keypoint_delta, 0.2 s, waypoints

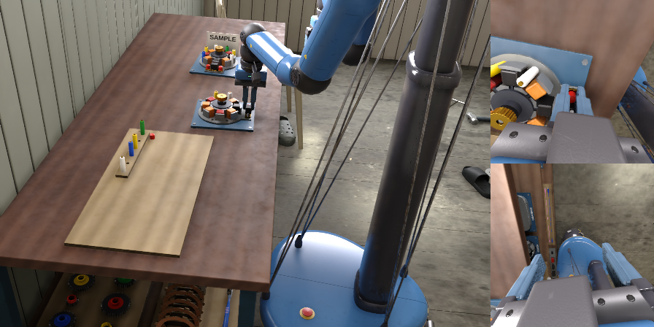R 305 676 1755, 0 100 0, 99 0 12, 94. L 51 749 1469, -1 100 0, 100 1 -5, 13. Base. Camera 783, 3 55 83, 100 -5 0

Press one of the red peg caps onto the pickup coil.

R499500501500500500500500500 L499500500488499501513500500 B500500500
